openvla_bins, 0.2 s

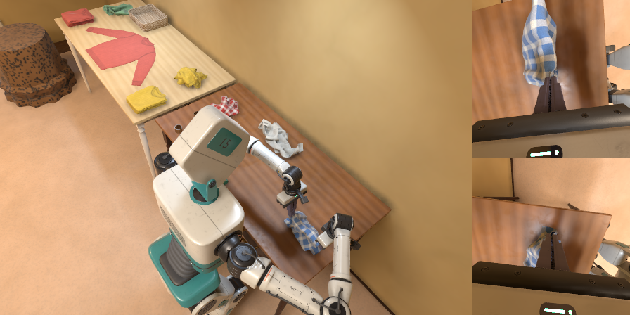R 363 371 1305, -4 55 83, -82 46 -34, 3. L 248 250 1397, 11 70 71, -81 47 -34, 2. Base. Camera 2118, 3 -64 -77

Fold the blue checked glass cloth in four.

122 138 131 130 130 126 11 121 139 130 128 130 127 10 128 128 128
